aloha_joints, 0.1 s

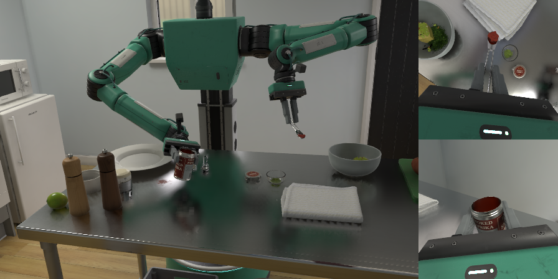R joints 75 11 -111 82 -33 -53 -73, 735 113 115, 88 47 0, 45 -85 26, 48. L joints 117 75 -123 128 64 -76 -94, 517 406 183, 39 21 -90, 49 -87 1, 15. Torso joints 729. Camera 1743 466 549, -91 -25 -33, -25 97 -4
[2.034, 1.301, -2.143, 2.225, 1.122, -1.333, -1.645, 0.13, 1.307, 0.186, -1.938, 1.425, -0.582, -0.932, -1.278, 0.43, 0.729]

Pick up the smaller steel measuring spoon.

[1.953, 1.378, -2.110, 2.228, 1.023, -1.421, -1.479, 0.00, 1.249, 0.201, -1.853, 1.407, -0.420, -1.013, -1.242, 0.35, 0.730]
